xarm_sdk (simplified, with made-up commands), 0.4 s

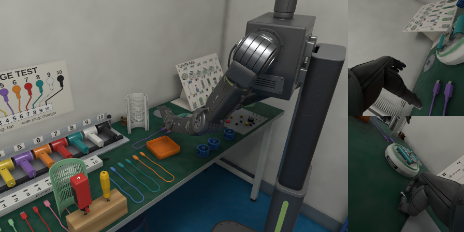R 376 -313 800, 13 1 -99, 99 12 13, 6, tips 15 26 90, 15 53 91, 6 36 62, -8 35 54, -18 33 49. L 565 -94 886, 65 -27 -71, -40 68 -62, 81, tips 13 10 103, 18 -89 104, 3 -90 105, -11 -90 102, -24 -88 86. Base. Camera -105 964 1582, 43 -76 -48, -86 -51 2
right.set_servo_cartesian([375.8, -313.4, 799.8, 172.8, 0.1, 96.8])
right.set_gripper_position(63)
right.move_thumb(14.7, 26.1, 90.2)
right.move_index(15.1, 53.1, 91.5)
right.move_middle(5.6, 36.3, 61.7)
right.move_ring(-8.4, 34.5, 54.3)
right.move_little(-17.9, 32.8, 49.4)
left.set_servo_cartesian([565.3, -93.6, 885.5, -139.2, 19.4, -133.4])
left.set_gripper_position(850)
left.move_thumb(12.7, 10.4, 103.3)
left.move_index(17.7, -89.1, 104.2)
left.move_middle(3.4, -89.6, 105.2)
left.move_ring(-10.6, -90.1, 102.1)
left.move_little(-23.7, -87.9, 85.7)
base.move(0.0, 0.0, 0.0)

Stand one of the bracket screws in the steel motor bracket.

right.set_servo_cartesian([375.8, -312.0, 808.8, 174.5, 4.0, 96.4])
right.set_gripper_position(60)
right.move_thumb(14.7, 26.5, 90.2)
right.move_index(15.0, 53.1, 91.4)
right.move_middle(5.6, 36.5, 61.6)
right.move_ring(-8.6, 33.5, 55.5)
right.move_little(-17.6, 32.9, 49.1)
left.set_servo_cartesian([565.3, -93.8, 885.5, -139.1, 19.4, -133.4])
left.move_thumb(12.6, 10.4, 103.3)
